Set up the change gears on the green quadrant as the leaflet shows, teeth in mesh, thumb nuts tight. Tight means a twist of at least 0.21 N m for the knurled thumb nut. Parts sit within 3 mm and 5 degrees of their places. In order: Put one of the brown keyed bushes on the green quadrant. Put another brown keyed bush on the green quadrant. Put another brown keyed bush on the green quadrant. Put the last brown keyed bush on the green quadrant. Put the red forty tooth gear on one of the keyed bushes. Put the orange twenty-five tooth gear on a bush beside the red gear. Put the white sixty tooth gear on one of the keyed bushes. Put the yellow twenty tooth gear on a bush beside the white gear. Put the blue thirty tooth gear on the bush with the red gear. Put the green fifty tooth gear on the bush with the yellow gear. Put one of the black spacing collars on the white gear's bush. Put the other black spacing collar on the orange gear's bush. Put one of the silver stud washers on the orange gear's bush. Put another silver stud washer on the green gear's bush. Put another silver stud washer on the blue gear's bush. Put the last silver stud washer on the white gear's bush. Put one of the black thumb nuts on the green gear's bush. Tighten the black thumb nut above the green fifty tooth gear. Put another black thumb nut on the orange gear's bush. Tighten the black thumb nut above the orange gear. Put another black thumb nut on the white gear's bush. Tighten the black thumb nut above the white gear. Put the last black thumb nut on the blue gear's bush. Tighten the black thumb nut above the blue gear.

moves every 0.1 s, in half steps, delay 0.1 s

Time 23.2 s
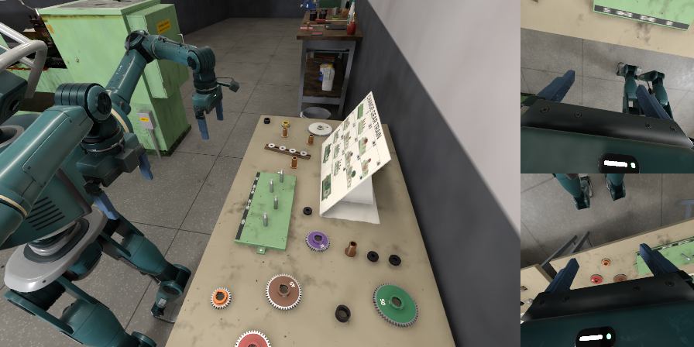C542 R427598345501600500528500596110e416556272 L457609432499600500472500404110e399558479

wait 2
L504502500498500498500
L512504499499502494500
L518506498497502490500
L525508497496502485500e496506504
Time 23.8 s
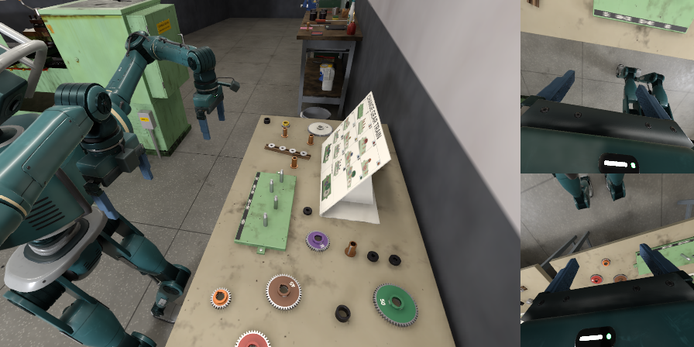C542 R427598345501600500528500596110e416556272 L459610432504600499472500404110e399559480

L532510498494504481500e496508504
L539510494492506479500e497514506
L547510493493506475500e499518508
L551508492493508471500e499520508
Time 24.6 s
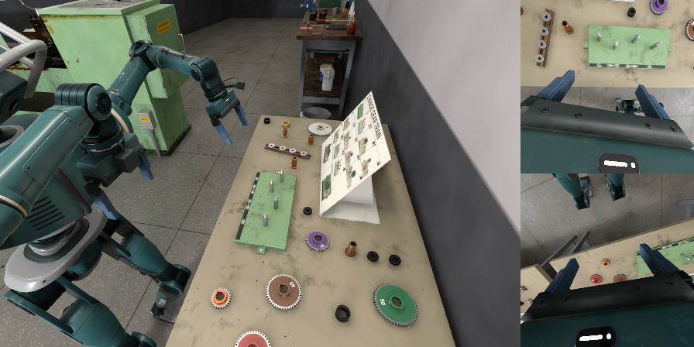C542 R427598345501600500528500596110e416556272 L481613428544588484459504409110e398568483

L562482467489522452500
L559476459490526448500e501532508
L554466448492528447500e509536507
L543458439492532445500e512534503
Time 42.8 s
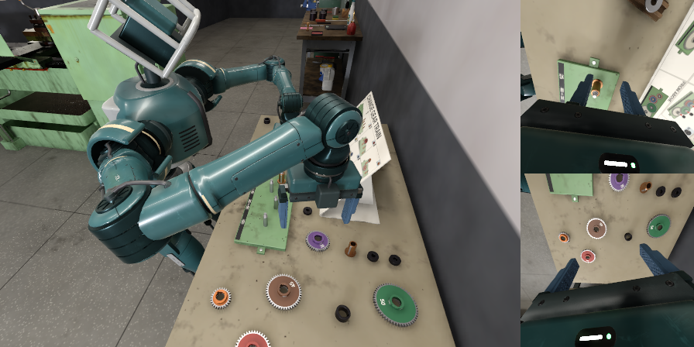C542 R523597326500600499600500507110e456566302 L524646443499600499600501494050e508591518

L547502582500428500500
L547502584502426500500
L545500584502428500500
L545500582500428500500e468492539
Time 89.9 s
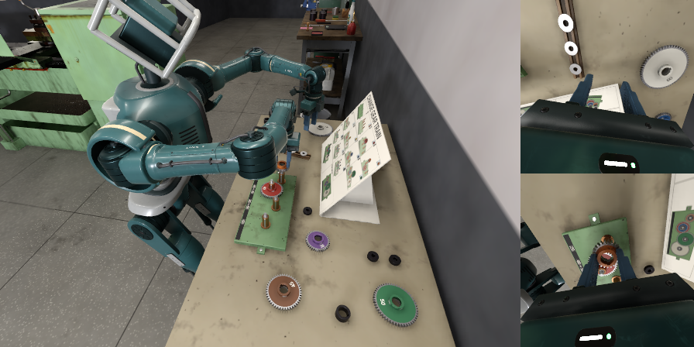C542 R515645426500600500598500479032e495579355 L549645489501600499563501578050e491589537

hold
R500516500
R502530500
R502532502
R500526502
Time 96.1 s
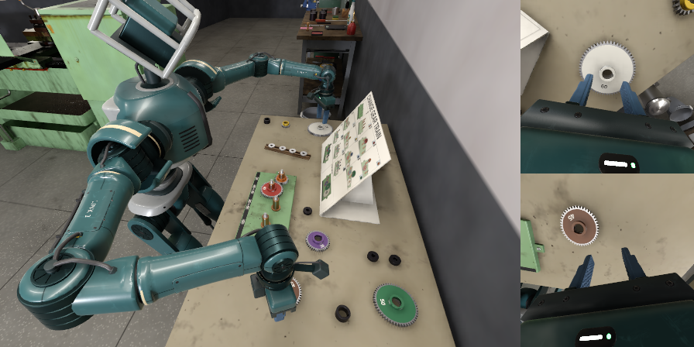C542 R503644306501600500525500403050e430585289 L569656522501600499471501596050e495594534

hold
hold
hold
L500526500500498500500
L500550500
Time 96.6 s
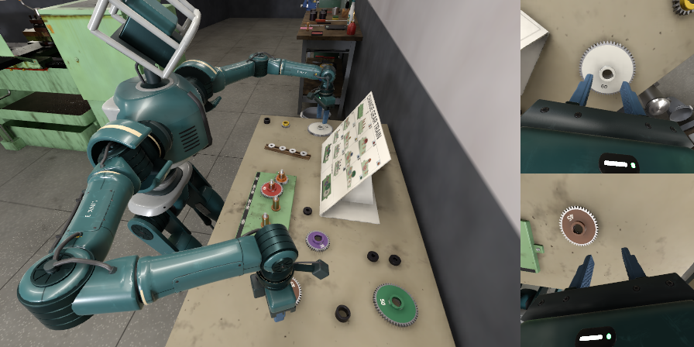C542 R503644306501600500525499403050e430585289 L569656522501600499471501596050e495594534

L500552500500498500500
L500540500
L498522500
hold
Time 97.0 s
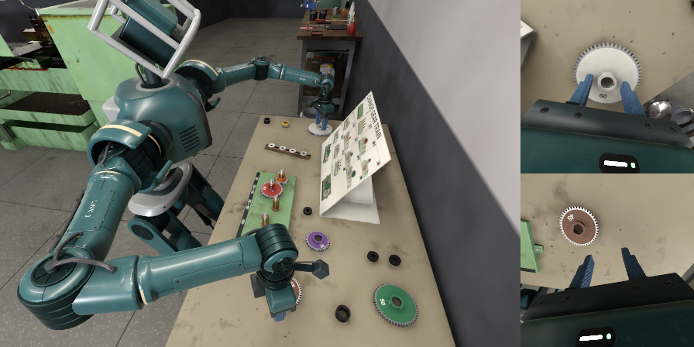C542 R503644306501600500525499403050e430585289 L569666522501600499470501595050e496597533

L500500500
L500500500500500500460
L500500500500500500460
L500500500500500500460
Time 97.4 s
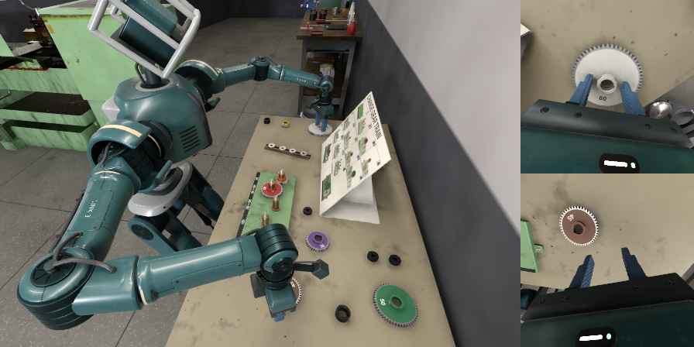C542 R503644306501600500525499403050e430585289 L569667522501600499470501595043e495597533

L500500500500500500461
hold
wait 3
L500480500
L500458500
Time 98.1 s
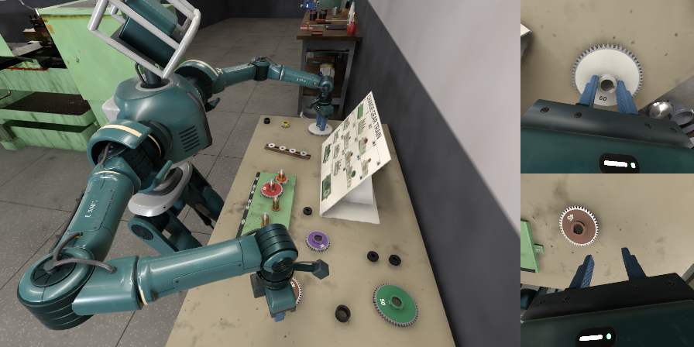C542 R503644306501600500525499403050e430585289 L568667522501600499470501595033e495597533

L501426494500502498500
L495404485500508498500
L484410466500524500500e489466512
L474428446500540500500e488472510
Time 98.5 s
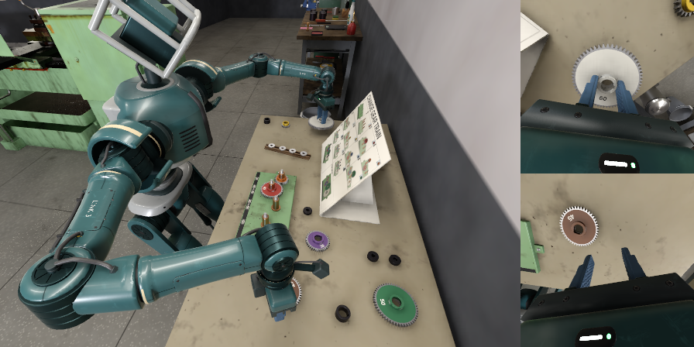C542 R504644306501600500525499403050e430584289 L568651520501600499475501597033e493591535

L467456426500552500500e488482508
L461478415500560500500
L458490410500564500500
L458494410500564500500
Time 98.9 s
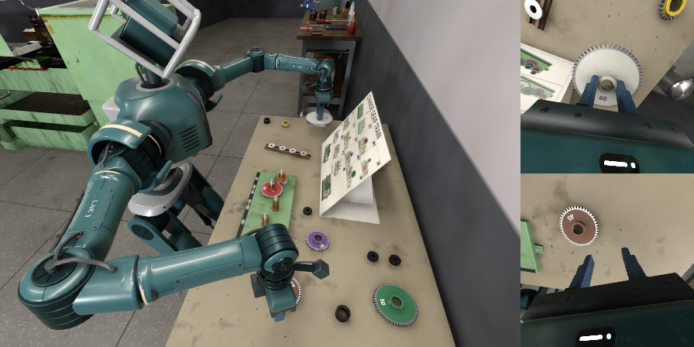C542 R504644306501600500525499403050e430585289 L560644503501600500516500599033e492589536

L458494410498564500500
L457494408498564500500
L456494410500564500500
L458494410500564500500
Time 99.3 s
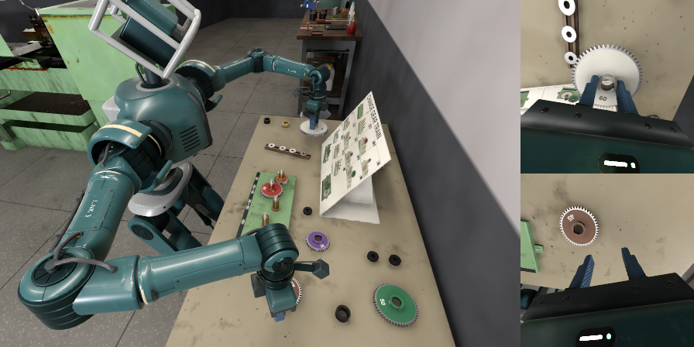C542 R504644306501600500525499403050e430585289 L550644484501600499561500579033e495590534

L458494410500564500500
L458494410500564500500e531496467
L458494410500564500500e534492460
L458494410500564500500e538496452
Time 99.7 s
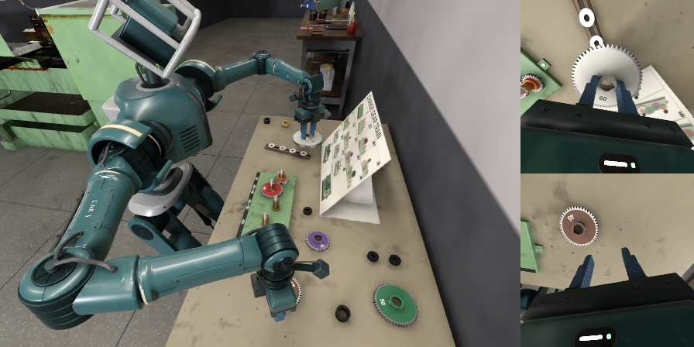C542 R504644306501600500525499403050e430584289 L541644464501600499591500540033e502589527

L458494410500564500500e536494452
L456494410500562500500
L456494410500562500500
L458496410500564502500
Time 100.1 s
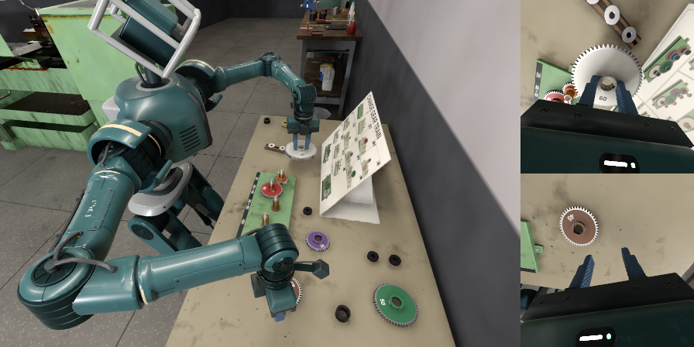C542 R504644306501600500525499403050e430584289 L532644444501600499600499492033e510589514

L458494412500564500500
L458494412500564500500
L456494410500564500500
L458494410500562500500
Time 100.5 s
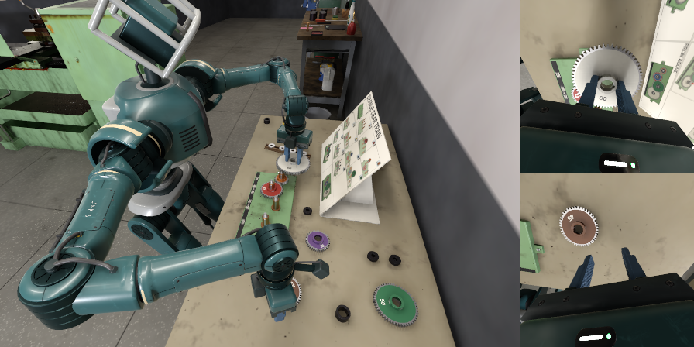C542 R504644306501600500525499403050e430584289 L522644425500600500584500445033e517589497

L458494412498562500500
L456494412498564500500
L456494412500564500500
L458494412500562500500
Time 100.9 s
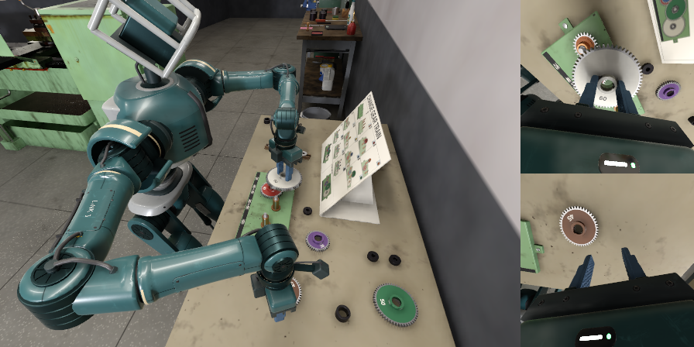C542 R504644306501600500525499403050e430584289 L513644405500600499548499412033e519590477

L458494412500562500500
L458496412500562500500
L461496419500558500500
L465498430500550500500
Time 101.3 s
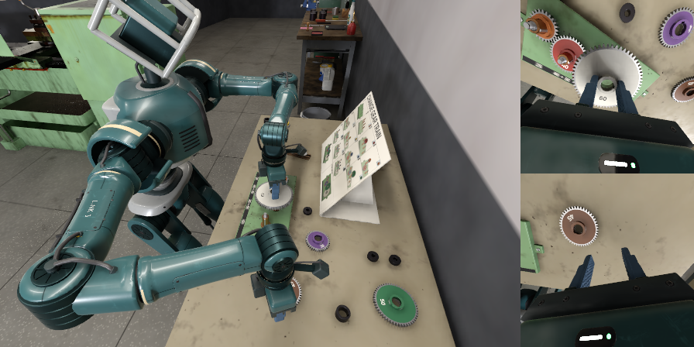C542 R504644306501600500525499403050e430584289 L504645386500600500502500400033e517590457

L475500450500534500500
L485502471498518500500
L494498489
hold
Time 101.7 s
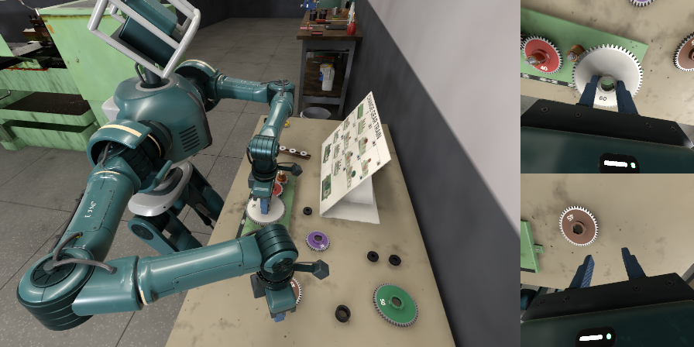C542 R503644306501600500525499403050e430584289 L499646376500600499480499402033e514590450

L500494500500500500500
hold
hold
hold
L500508500
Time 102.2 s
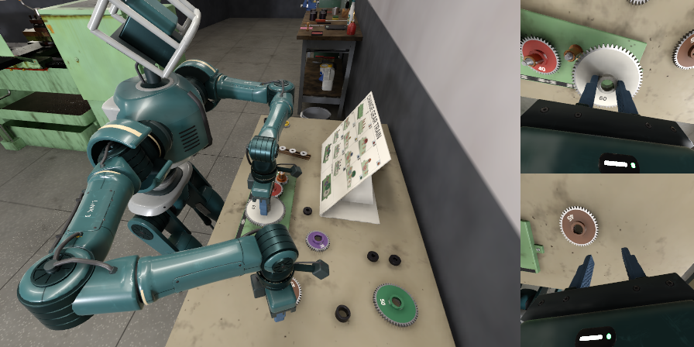C542 R504644306501600500525499403050e430584289 L499646376500600499480499402033e514590450

L500522500502500500500
L500526500
L500522500
L500522500
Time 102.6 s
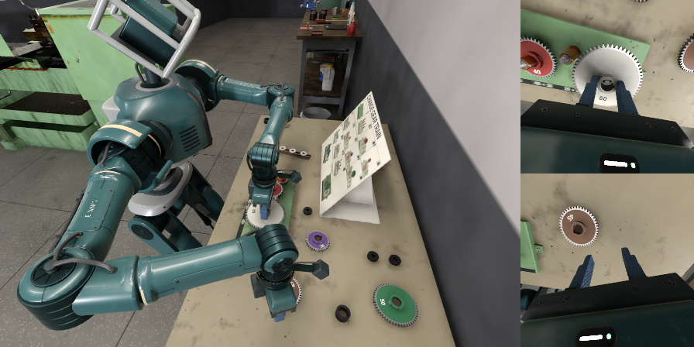C542 R503644306501600500525499403050e430584289 L499652376499600500480500402033e514593449

L500522500
L500528500
L498532502
L498526500
